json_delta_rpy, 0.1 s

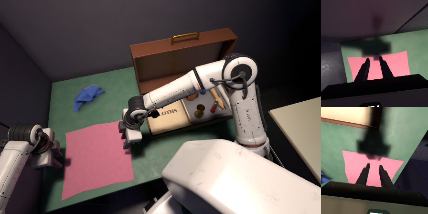R 417 58 903, 12 32 -94, -93 36 1, 35. L 519 319 900, 6 16 -99, 93 -37 0, 36. Base. Camera 127 82 1584, 42 -32 -85, -61 -79 -1

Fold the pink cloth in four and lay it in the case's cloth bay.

{"right": {"position": {"x": 2.8, "y": -0.7, "z": -15.1}}, "left": {"position": {"x": 3.9, "y": -0.5, "z": -14.7}, "rotation": {"roll": 0.0, "pitch": 0.0, "yaw": 0.3}}}
